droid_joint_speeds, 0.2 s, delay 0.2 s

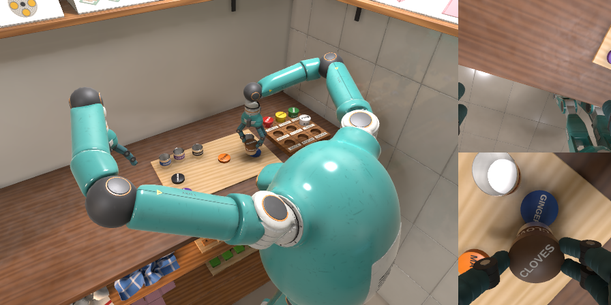R joints 97 68 -93 108 -81 73 36, 438 -227 101, 0 0 -100, -94 -35 0, 45, tips 0 -31 145, 12 30 146, -12 32 146. L joints 119 82 -97 86 -65 97 -63, 459 368 312, 0 0 -100, 0 -100 0, 126, tips 0 75 145, 12 -74 147, -12 -74 147. Torso joints 487. Base. Camera -243 616 938, 53 -55 -64, -73 -69 -1

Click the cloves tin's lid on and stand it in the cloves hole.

[-0.17, 0.50, 0.02, -0.08, 0.03, 0.01, -0.60, 0.76, 0.000, 0.000, 0.000, 0.000, 0.000, 0.000, 0.000, 0.000, 0.000, 0.01, 0.01, 0.00, 0.01, 0.00, 0.00, 0.00, 0.00, 0.000, 0.000, 0.000, 0.000, 0.000, 0.000, 0.000, 0.000, 0.000, -0.001, 0.000, 0.000, 0.00]
